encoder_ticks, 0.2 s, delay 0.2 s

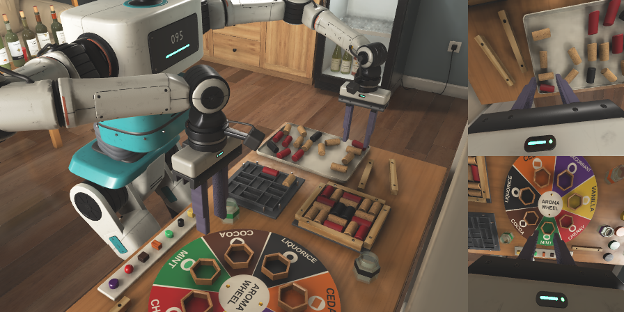R joints 120 64 -116 116 -78 86 -122, 400 -300 167, 0 0 -100, -17 -99 0, 40. L joints 93 42 -107 74 -83 76 -66, 554 299 54, 0 -1 -100, -99 13 0, 52. Torso joints 291. Base. Camera 688 -773 668, -38 75 -55, 89 45 -1
3409,2773,732,3365,1159,3025,664,40,3106,2524,828,2890,1101,2910,1293,52,291,0,0,2048

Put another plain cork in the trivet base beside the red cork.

3409,2773,731,3365,1159,3025,664,40,3091,2518,823,2887,1088,2894,1310,52,291,0,0,2048
